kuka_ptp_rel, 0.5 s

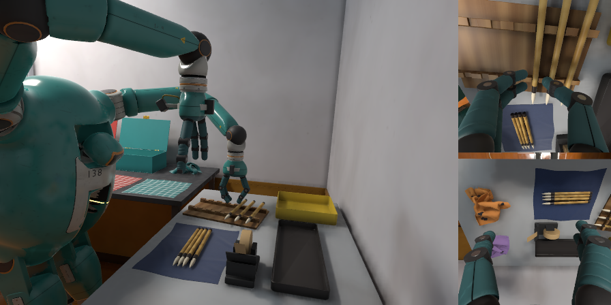R joints 121 63 -95 98 116 -85 -34, 463 -164 292, 0 0 -100, 0 100 0, 126, tips 0 -75 146, 12 74 147, -12 74 147. L joints 100 60 -105 90 -78 62 34, 511 244 73, 1 0 -100, 98 -19 1, 23, tips 0 21 146, 12 -19 147, -12 -19 147. Torso joints 476. Base. Camera 640 -789 420, -15 98 -17, 99 15 5

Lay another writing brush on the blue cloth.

L: PTP_REL {A1 -2.59, A2 1.45, A3 0.21, A4 -3.25, A5 0.31, A6 -0.62, A7 -6.03}
L: GRIP(23.3)
